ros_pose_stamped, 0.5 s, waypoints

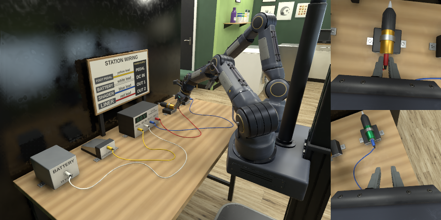R 499 -396 975, 46 -12 -88, -25 -97 0, 24. L 620 -180 875, 46 0 -89, 1 -100 0, 12. Base. Camera -54 914 1398, 53 -75 -39, -82 -57 -1
right_pose: {position: {x: 0.4986, y: -0.3963, z: 0.9745}, orientation: {x: 0.962, y: -0.121, z: 0.243, w: 0.031}}
right_gripper: {position: 0.0243}
left_pose: {position: {x: 0.6200, y: -0.1798, z: 0.8745}, orientation: {x: -0.972, y: -0.004, z: -0.235, w: 0.001}}
left_gripper: {position: 0.0117}
base: {forward: 0.0000, left: 0.0000, turn_left: 0.000}

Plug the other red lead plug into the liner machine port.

right_pose: {position: {x: 0.4988, y: -0.3962, z: 0.9744}, orientation: {x: 0.962, y: -0.121, z: 0.243, w: 0.031}}
left_pose: {position: {x: 0.6122, y: -0.1799, z: 0.8882}, orientation: {x: -0.972, y: -0.005, z: -0.234, w: 0.001}}
left_gripper: {position: 0.0237}
base: {forward: 0.0002, left: 0.0000, turn_left: 0.001}
